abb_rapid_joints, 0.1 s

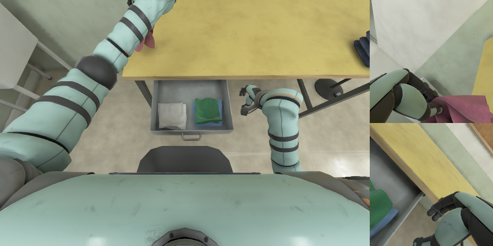R joints 3 23 -4 141 48 -112 57, 387 -249 853, 7 0 -100, 100 -1 7, 42, tips 13 12 104, 17 67 105, 3 67 105. L joints 74 17 -34 59 24 -119 116, 706 192 989, 29 35 -89, -57 -68 -46, 0, tips 13 -30 105, 18 -42 105, 4 -40 105. Torso joints 227. Base. Head 0 63. Camera 127 -1 1322, 32 0 -95, 0 -100 0
T_ROB_R: MoveAbsJ [3.0,22.7,-4.0,141.1,47.9,-112.0,57.1], vmax, fine, tool0;
T_ROB_R: g_MoveTo 42.3;
T_ROB_R: Set_thumb [12.8,12.1,104.4];
T_ROB_R: Set_index [17.4,67.0,105.2];
T_ROB_R: Set_middle [3.2,67.1,105.3];
T_ROB_L: MoveAbsJ [73.8,16.9,-34.2,59.0,24.5,-119.4,116.4], vmax, fine, tool0;
T_ROB_L: g_MoveTo 0.0;
T_ROB_L: Set_thumb [12.6,-30.0,104.7];
T_ROB_L: Set_index [18.5,-41.6,105.3];
T_ROB_L: Set_middle [4.0,-40.1,104.8];
Set_torso [226.6];
Set_base [0.0,0.0,0.0];
Set_head [-0.1,63.0];

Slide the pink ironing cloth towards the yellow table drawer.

T_ROB_R: Set_thumb [12.7,12.2,104.4];
T_ROB_R: Set_index [17.5,67.4,104.8];
T_ROB_R: Set_middle [3.2,66.8,105.0];
T_ROB_L: MoveAbsJ [78.2,15.4,-35.5,47.8,22.8,-114.2,117.4], vmax, fine, tool0;
T_ROB_L: Set_thumb [17.5,-65.4,85.6];
T_ROB_L: Set_index [14.2,-17.6,91.0];
T_ROB_L: Set_middle [4.3,-30.0,98.8];
Set_base [-0.1,0.0,0.0];
Set_head [-0.1,62.9];
